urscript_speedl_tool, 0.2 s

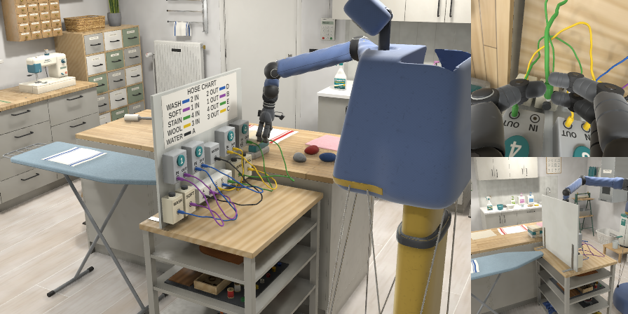R 124 861 2808, -13 99 6, -34 2 -94, 4, tips 0 -16 159, 15 7 162, -15 13 161. Base. Camera 1134, -1 32 95, 100 2 0

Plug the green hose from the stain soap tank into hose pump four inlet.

speedl(in_tool([0.090, 0.062, -0.006, -0.10, 0.01, -0.68]), a=5)
rq_move(255)
set_thumb([0.000, 0.000, 0.000])
set_index([0.000, 0.000, 0.000])
set_middle([0.000, 0.000, 0.000])
set_base([0.000, 0.000, 0.00])
